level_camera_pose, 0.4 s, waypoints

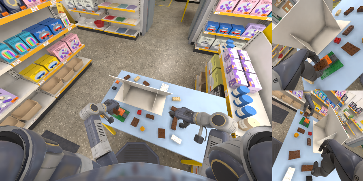R 236 586 176, 0 100 0, -71 0 71, 24, tips 16 20 107, 16 74 107, 7 43 74, -10 41 66, -21 39 60. L -154 661 271, 0 100 1, -54 0 -84, 25, tips 16 -26 125, 23 -66 125, 7 -66 125, -10 -43 56, -22 -41 51. Base. Head 0 56. Camera 1513, 0 83 56, 100 0 0
R559647294500600500429500571024t500500500i500500500m500500500r500500500l500500500 L461665318500600501446500416025t500500500i500500500m500500500r500500500l500500500 B500500500 E500500

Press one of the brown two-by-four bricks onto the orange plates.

R559646294500600500429500571024m500500499 L461665318500600501446500416010t505465486i498518493m499516493 B507449530
